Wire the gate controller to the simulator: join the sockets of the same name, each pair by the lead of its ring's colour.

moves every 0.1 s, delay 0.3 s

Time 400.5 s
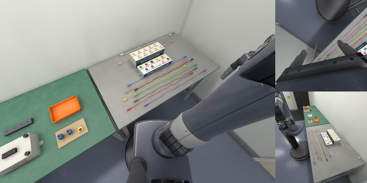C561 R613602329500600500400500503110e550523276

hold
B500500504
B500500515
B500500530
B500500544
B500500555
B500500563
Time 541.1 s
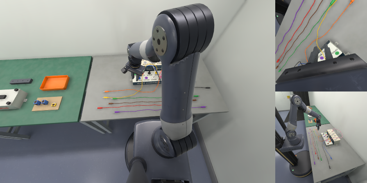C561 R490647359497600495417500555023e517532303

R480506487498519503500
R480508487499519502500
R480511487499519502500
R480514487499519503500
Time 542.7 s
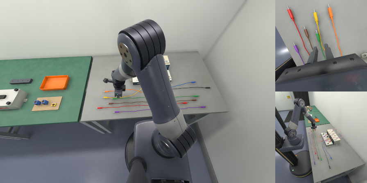C561 R460673341483599499494500600026e498542309

hold
hold
hold
R491505497500501500492
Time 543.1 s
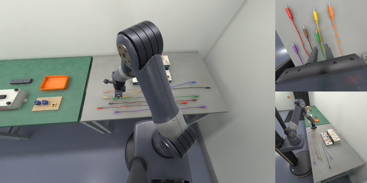C561 R460674341483598499494500600026e497543309

R482510496500502500500
R481514496500502500500
R485515497
R492514498500501501500
R497511499
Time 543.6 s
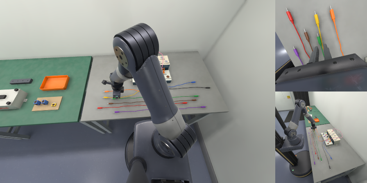C561 R455677340483599499495500600018e492546310

R500506500
hold
hold
R501499499500500500482
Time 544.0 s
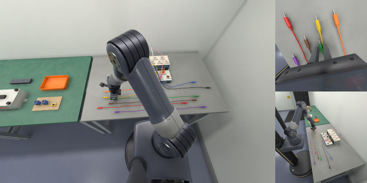C561 R451683340482598499497500600018e489550311

hold
hold
R501499500
hold
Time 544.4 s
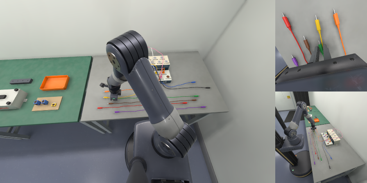C561 R451684339482598499497500600013e489550312

hold
hold
R499493506
R498488513
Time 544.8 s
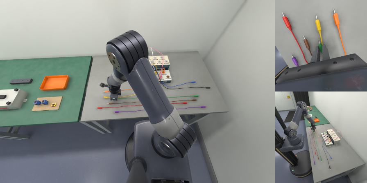C561 R451683340482598499497500600010e489550312

R496492520
R495500522
R497506516
R499508507501500500510
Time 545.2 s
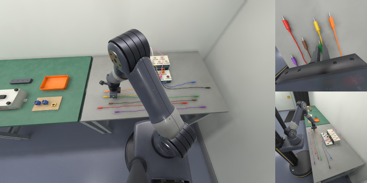C561 R451680344482598499497500600010e490549312

R500506501
R501501500500500500500
R501499499
hold
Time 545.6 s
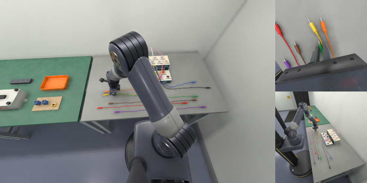C561 R449683349483598500497500600021e489553316

hold
hold
hold
R501498500
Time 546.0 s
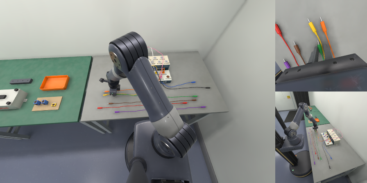C561 R449683349483598499497500600020e489553316

R501495500500500501500
R502486500500500504500
R503480500500500508500
R504484500500500512500
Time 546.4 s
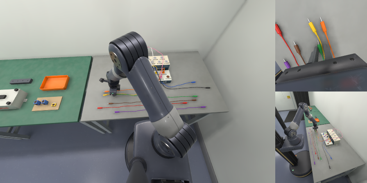C561 R449683349482598499497500600020e490553315

R505492500499500514503
R506496500499500515500
R506496501500500515500
R506496501500499516500
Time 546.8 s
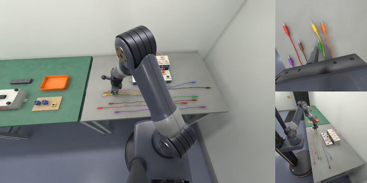C561 R450677350469595499497500600020e494548315

R505495501500499516500
R506495501499500517500
R507494501500500517500
R506495502500500515503
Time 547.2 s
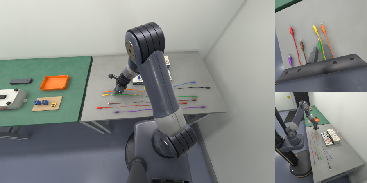C561 R453675350446584498496500600023e502548320

R504496501500500512500
R503497500500500508500
R502498499500500504500
R501498499
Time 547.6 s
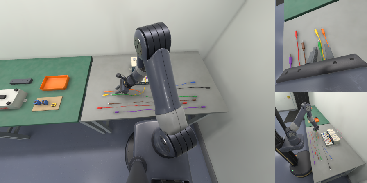C561 R455673351429570498497500600026e508552326

R501499500500500501500
hold
hold
R501499499
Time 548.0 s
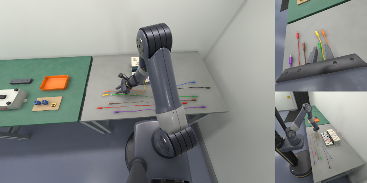C561 R455673351426567498497500600026e509552327

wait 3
R501500499500500496500
R502501498500500491500
R502501497501500487500
R502501497500501484500
R503501498500501483500
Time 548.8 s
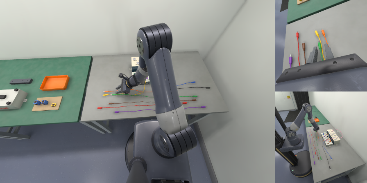C561 R455673351427569498497500600026e508552327

R503501498501501482500
R504501498501501482500
R504500498500501483500
R504500498500501484500
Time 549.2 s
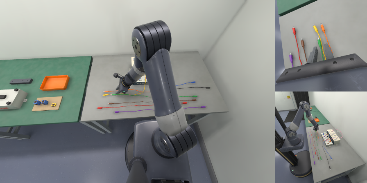C561 R456674350444583498498501600026e505547320

R503500498500501485500
R503500499500501488500
R503500499500501492500
R503500499500500495500
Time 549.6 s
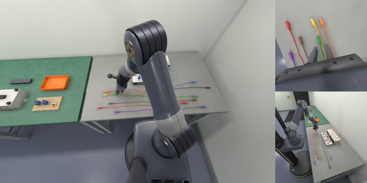C561 R457674349470595499499500600026e499545314

R502499500500500496500
R502499499
hold
R501500499
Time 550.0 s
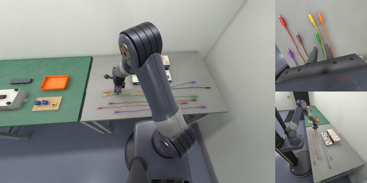C561 R458674349481598500499500600026e497545313

hold
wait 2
R490504498500500500491
R481509497
R479513497
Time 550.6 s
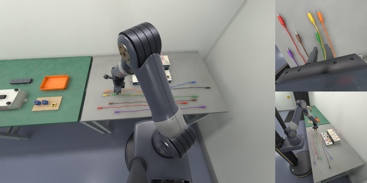C561 R458674349482598500499500600026e497545313

R483515498
R491514499
R497511499
R500506499
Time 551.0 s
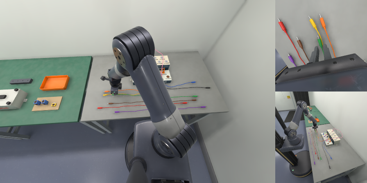C561 R452678348483598499499500600017e492549313

hold
hold
R502500499500500500483
hold
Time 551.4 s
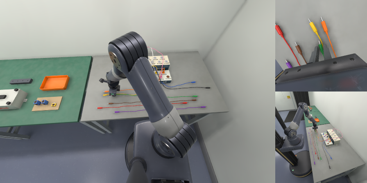C561 R449683348483598500499500600017e489553315

R501499500
hold
hold
hold
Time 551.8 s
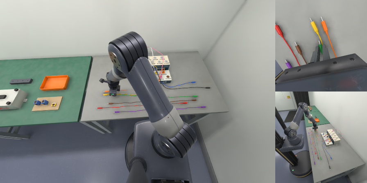C561 R449683348483598499499500600011e489553315

hold
hold
hold
hold
